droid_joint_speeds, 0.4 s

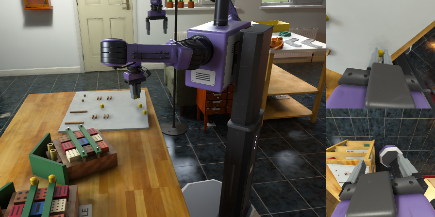R joints 144 36 41 88 100 101 -142, 529 -245 278, 0 0 -100, -62 -79 0, 94. L joints 104 57 65 129 -65 -90 74, 386 180 52, 0 0 -100, -38 -92 0, 15. Torso joints 738. Base. Camera -406 1239 596, 47 -78 -42, -86 -52 0

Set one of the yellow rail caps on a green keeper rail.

[-0.01, 0.00, 0.00, 0.00, 0.00, -0.01, 0.01, 0.00, 0.34, 0.63, 0.13, 0.15, 0.50, -0.55, -0.27, 1.00, 0.003, 0.000, 0.000, 0.000]
